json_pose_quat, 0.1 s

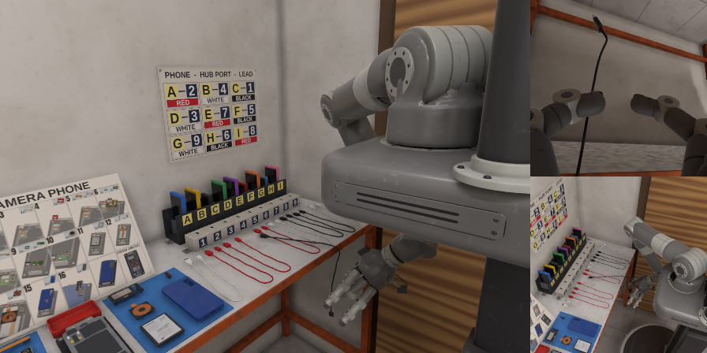R 333 -218 673, 67 19 -72, -30 95 -3, 25, tips 0 -26 158, 30 125 157, 0 23 160, -30 125 157. Base. Camera -108 535 1267, 68 -68 -27, -72 -70 -4
{"arm": {"position": [0.333, -0.218, 0.673], "rotation": [0.373, -0.148, 0.915, 0.044], "gripper": 0.025, "thumb": [0.000, -0.026, 0.158], "index": [0.030, 0.125, 0.157], "middle": [0.000, 0.023, 0.160], "ring": [-0.030, 0.125, 0.157]}, "base": [0.000, 0.000, 0.000]}

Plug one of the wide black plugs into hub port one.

{"arm": {"position": [0.330, -0.221, 0.677], "rotation": [0.353, -0.173, 0.917, 0.064], "gripper": 0.027, "middle": [0.000, 0.024, 0.160]}}
